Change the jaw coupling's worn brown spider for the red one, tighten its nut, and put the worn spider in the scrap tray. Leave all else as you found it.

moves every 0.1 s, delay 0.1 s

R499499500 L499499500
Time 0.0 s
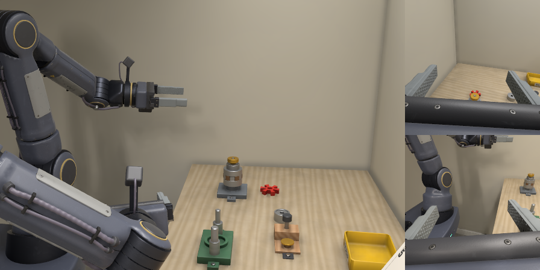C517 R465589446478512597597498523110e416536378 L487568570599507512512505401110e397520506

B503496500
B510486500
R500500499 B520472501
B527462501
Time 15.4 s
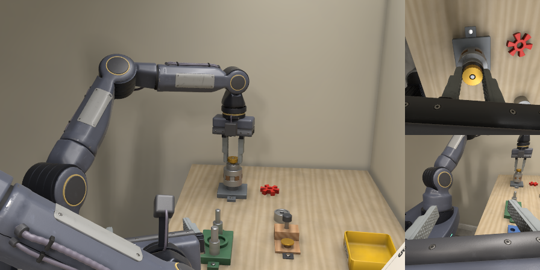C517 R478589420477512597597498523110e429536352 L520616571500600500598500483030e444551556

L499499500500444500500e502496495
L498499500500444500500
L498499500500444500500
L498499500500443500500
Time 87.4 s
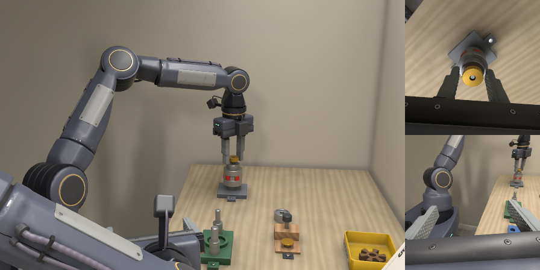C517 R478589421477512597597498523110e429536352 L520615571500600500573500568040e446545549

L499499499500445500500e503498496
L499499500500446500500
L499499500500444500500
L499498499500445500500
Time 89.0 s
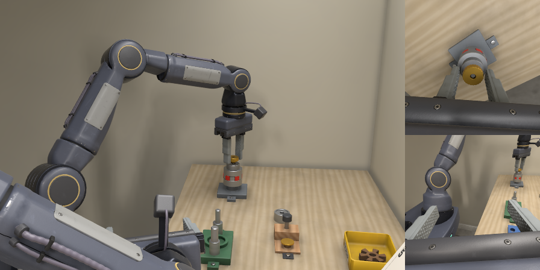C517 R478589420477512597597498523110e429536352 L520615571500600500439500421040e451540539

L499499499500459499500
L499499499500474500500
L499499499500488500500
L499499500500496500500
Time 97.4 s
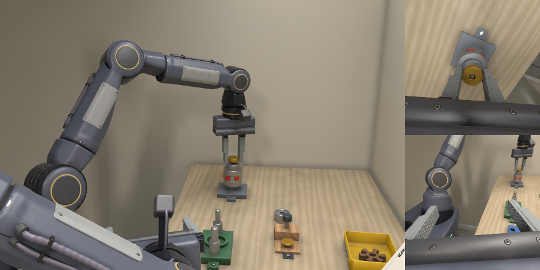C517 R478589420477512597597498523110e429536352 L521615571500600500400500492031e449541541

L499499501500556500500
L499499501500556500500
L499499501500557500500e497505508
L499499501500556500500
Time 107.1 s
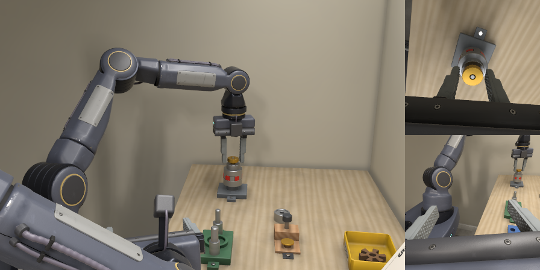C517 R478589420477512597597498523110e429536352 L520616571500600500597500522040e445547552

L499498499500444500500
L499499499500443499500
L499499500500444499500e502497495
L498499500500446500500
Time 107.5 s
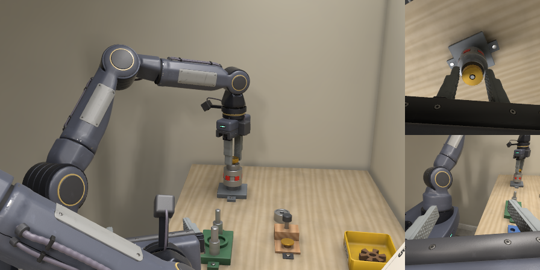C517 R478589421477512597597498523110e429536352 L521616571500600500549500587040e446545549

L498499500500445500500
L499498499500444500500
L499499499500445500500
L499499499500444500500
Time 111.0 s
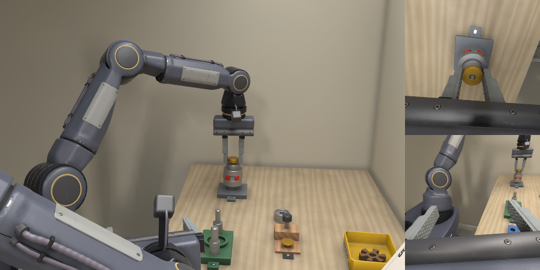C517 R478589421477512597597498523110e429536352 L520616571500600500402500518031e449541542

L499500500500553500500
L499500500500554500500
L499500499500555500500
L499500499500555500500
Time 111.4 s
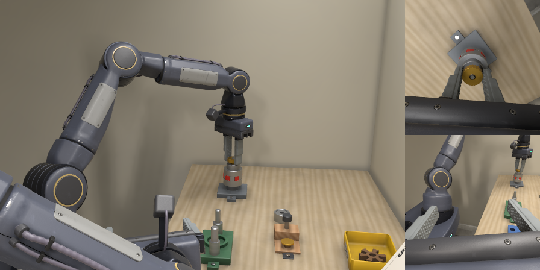C517 R478589420477512597597498523110e429536352 L520616571500600500444500583031e448542545

L499500499500553500500e498506508
L499500499500546500500
L499500499500538500500
L499500499500536500500
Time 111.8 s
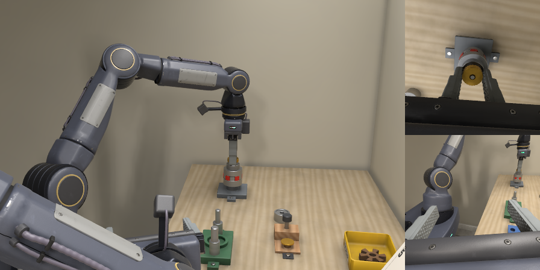C517 R478589421477512597597498523110e429536352 L520616571500600500517500599031e446544547

L499500499500536500500
L499500499500535500500
L499500499500535500500
L499500499500535500500e498505507
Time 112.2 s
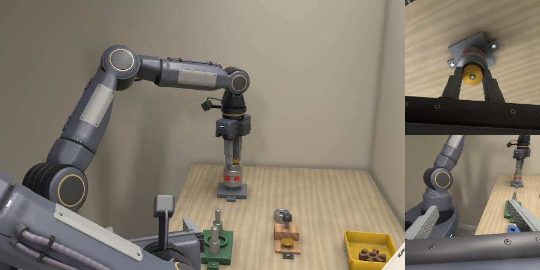C517 R478589421477512597597498523110e429536352 L520616571500600500564500577031e446545549

L499499499500497500500
hold
hold
hold
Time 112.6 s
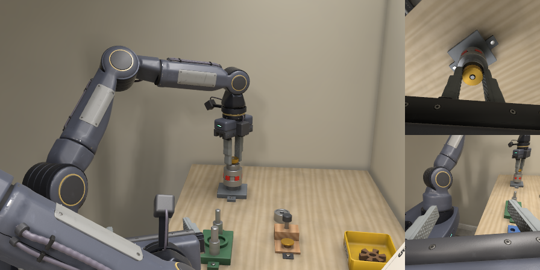C517 R478589421477512597597498523110e429536352 L521616571500600500572500569031e446546550

hold
L499499500500510500500
L499499500500521500500
L499499500500526500500
L499499499501527500500
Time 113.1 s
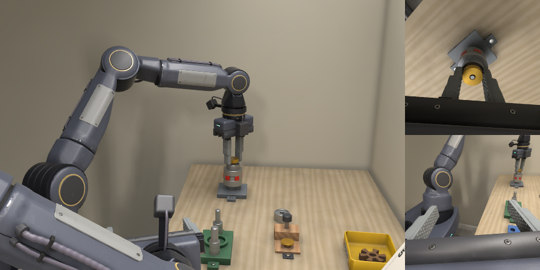C517 R478589420477512597597498523110e429536352 L520616571500600499581500559031e446546550

L499499500501527500500
L499499499500527500500
L499499499500526500500
L499499500500526500500
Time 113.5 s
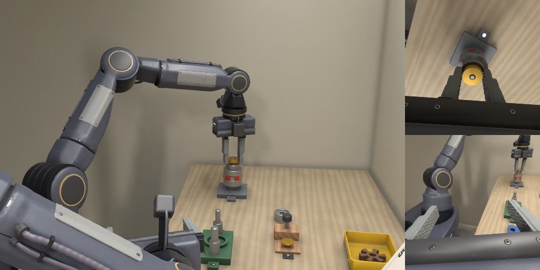C517 R478589421477512597597498523110e429536352 L521616571500600500597500524031e445547551

L499499500500527500500
L499499500500527500500
L499499499500527500500
L499499499500525500500
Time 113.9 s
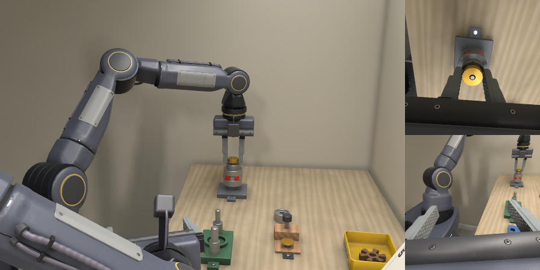C517 R478589421477512597597498523110e429536352 L520616571500600500599500486032e445548552

L499499499500515500500
hold
L499499500
L499499500500502499500
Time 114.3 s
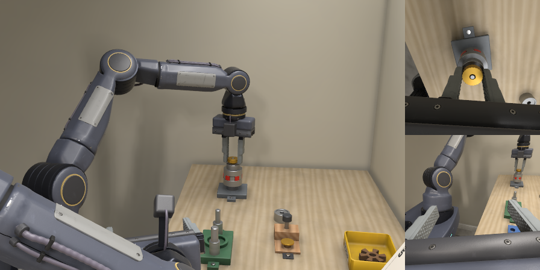C517 R478589421477512597597498523110e429536352 L520616571500600500594500465031e445548553

hold
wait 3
L499499500500501500530
hold
hold
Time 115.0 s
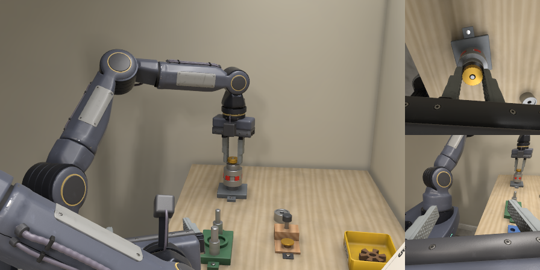C517 R478589420477512597597498523110e429536352 L520616571500600500593500464030e445548553

hold
hold
L499499499
hold
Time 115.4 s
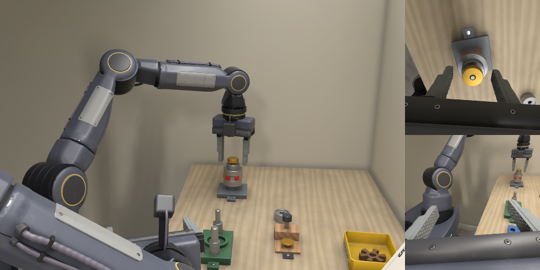C517 R478589421477512597597498523110e429536352 L520616571500600500593500463060e445548553

hold
L499495499500500499500
L499489499
L499480499502499497500
L498471498504499495500
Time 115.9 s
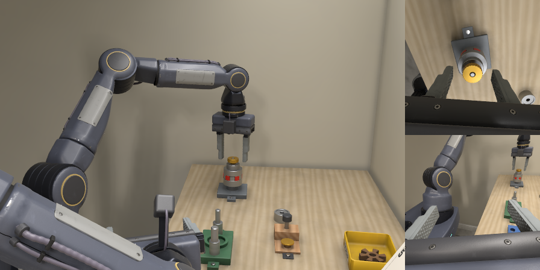C517 R478589421477512597597498523110e429536352 L521613571501600500593499463060e444547552

L491467495506496492500
L483471488508492488500
L478477484509490485500
L477485482508490485500
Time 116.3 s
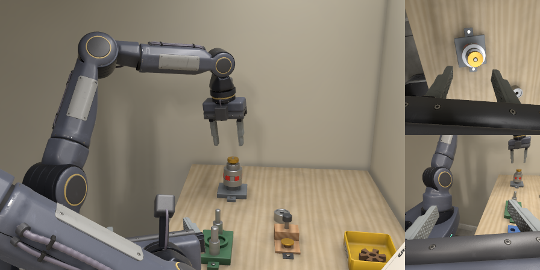C517 R478589421477512597597498523110e429536352 L516601568515598511595489471060e434537544

L480492485506492487500
L486496490504494491500
L492498495502496495500
L496499498
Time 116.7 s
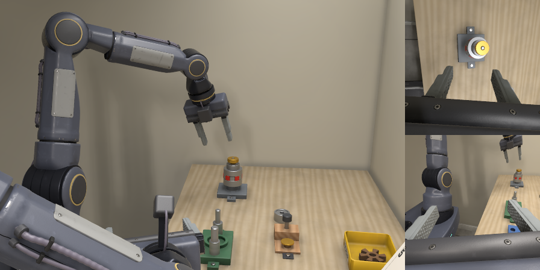C517 R478589420477512597597498523110e429536352 L509598562529593522595475480060e422523522

L498499500500500499500
hold
hold
hold
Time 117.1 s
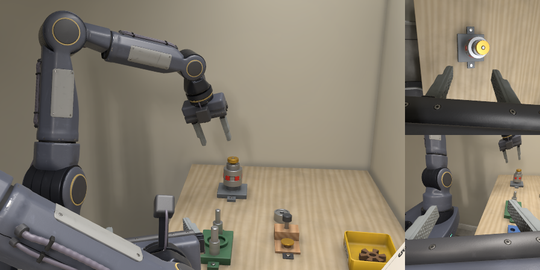C517 R478589420477512597597498523110e429536352 L509598562530593522594474480060e421522519

hold
hold
hold
hold
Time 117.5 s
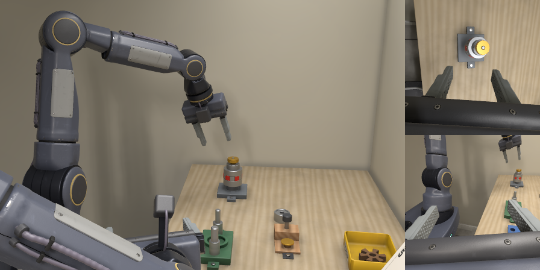C517 R478589420477512597597498523110e429536352 L509598562530593522594474480060e421522520

hold
hold
hold
hold
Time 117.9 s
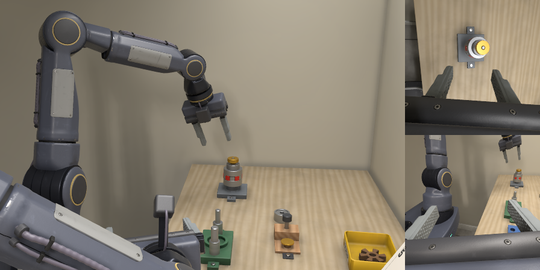C517 R478589420477512597597498523110e429536352 L509598562530593522594474480060e421522520

done
